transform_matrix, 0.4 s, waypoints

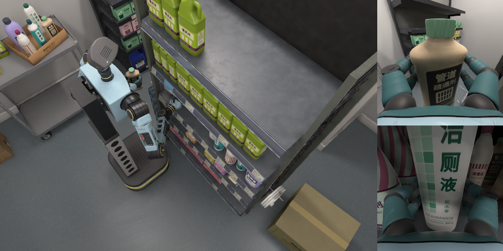R 457 -130 96, 98 20 0, 20 -98 0, 70, tips 18 -41 131, 19 44 131, -19 45 131, -19 -42 131. L 264 198 135, 72 70 0, 70 -72 0, 79, tips 19 48 131, 19 -47 131, -19 -47 131, -19 47 131. Base. Camera -176 -1018 1655, 28 39 -88, 77 -63 -3
right matrix: -0.001 0.201 0.980 0.457 0.004 -0.980 0.201 -0.130 1.000 0.004 0.000 0.096; gripper: 0.070; thumb: 0.018 -0.041 0.131; index: 0.019 0.044 0.131; middle: -0.019 0.045 0.131; ring: -0.019 -0.042 0.131
left matrix: 0.001 0.698 0.717 0.264 0.001 -0.717 0.698 0.198 1.000 0.000 -0.002 0.135; gripper: 0.079; thumb: 0.019 0.048 0.131; index: 0.019 -0.047 0.131; middle: -0.019 -0.047 0.131; ring: -0.019 0.047 0.131
base: 0.000 0.000 0.000

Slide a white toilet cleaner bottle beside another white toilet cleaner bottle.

right matrix: 0.001 0.201 0.980 0.457 0.004 -0.980 0.201 -0.130 1.000 0.004 -0.001 0.095; gripper: 0.090; thumb: 0.018 -0.052 0.131; index: 0.019 0.053 0.132; middle: -0.019 0.052 0.131; ring: -0.019 -0.053 0.131
left matrix: 0.001 0.698 0.716 0.264 0.001 -0.716 0.698 0.198 1.000 0.000 -0.001 0.136; gripper: 0.064; thumb: 0.019 0.020 0.128; index: 0.019 -0.008 0.126; middle: -0.020 -0.008 0.126; ring: -0.020 0.010 0.125
